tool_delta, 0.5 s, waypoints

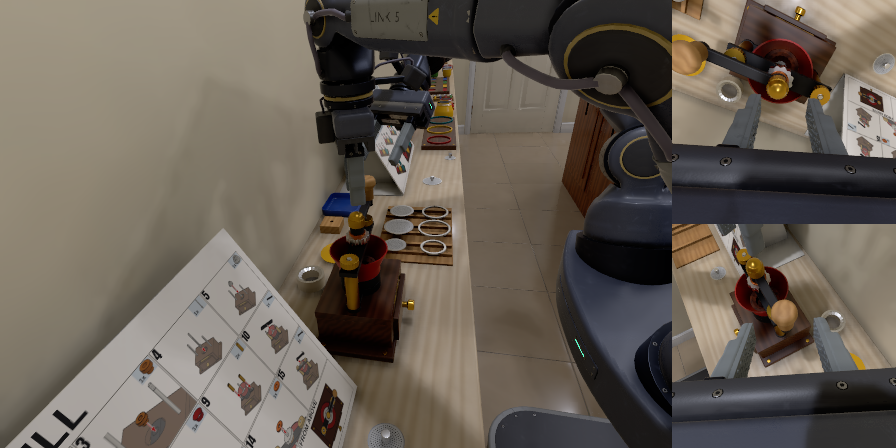R 54 229 632, -47 64 -60, -79 0 62, 54. L 7 230 500, 0 100 0, 8 0 -100, 42. Base. Camera 1285, -5 50 87, 100 9 0

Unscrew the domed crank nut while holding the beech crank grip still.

R500500500500500500500 L498494501500500575500 B500500500
